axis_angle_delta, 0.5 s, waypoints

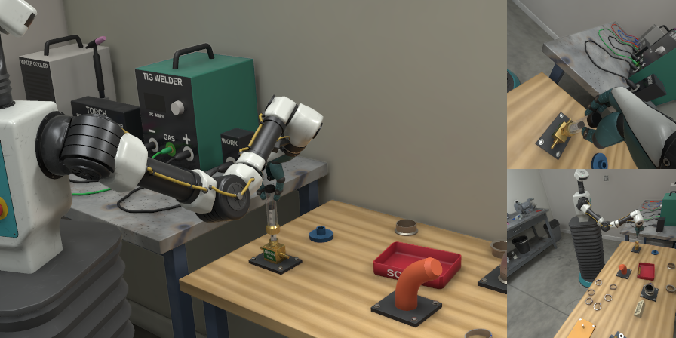R 551 -322 190, 0 0 -100, 29 96 0, 18, tips 15 30 124, 24 64 125, 6 63 125, -10 43 56, -22 42 51. Base. Camera -1147 -958 916, 87 35 -34, 34 -94 -8

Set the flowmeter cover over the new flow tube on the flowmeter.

position: 0.1 0.1 -2.2; rotation: -0.02 0.00 1.00 19.8; gripper: 0.4; thumb: 0.0 1.7 -0.5; index: -0.1 -0.7 -0.2; middle: 0.0 -0.8 -0.3; ring: 0.0 -0.1 0.0; little: 0.1 -0.1 0.1
base: 0.0 0.0 0.0
